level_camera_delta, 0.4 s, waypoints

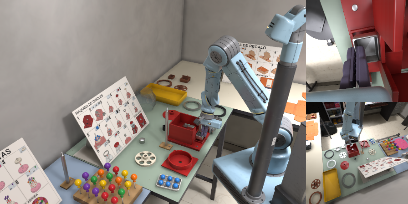R 261 866 1161, -12 97 -23, -88 1 48, 2. Base. Camera 918, 0 50 86, 100 0 0

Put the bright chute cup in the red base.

R500514498500500501499 B500500500
